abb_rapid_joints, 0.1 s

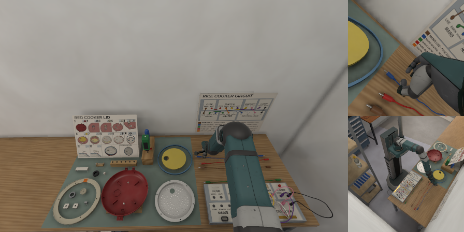R joints -3 70 85 -12 0, 687 50 48, 0 0 -100, 100 6 0, 12, tips 17 28 107, 17 66 108, 6 44 74. Torso joints 800. Base. Camera 24 182 959, 74 8 -66, 10 -99 0
MoveAbsJ [-3.2,70.4,84.8,-12.2,0.0], vmax, fine, tool0;
g_MoveTo 12.0;
Set_thumb [17.4,28.1,106.5];
Set_index [17.3,66.3,108.0];
Set_middle [5.8,43.8,74.3];
Set_torso [800.1];
Set_base [0.0,0.0,0.0];

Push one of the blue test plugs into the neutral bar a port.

MoveAbsJ [-3.5,71.0,84.2,-12.3,0.3], vmax, fine, tool0;
g_MoveTo 11.7;
Set_thumb [17.4,28.0,106.6];
Set_index [17.1,66.7,107.5];
Set_middle [5.7,44.0,74.5];
Set_base [-0.1,0.0,0.0];
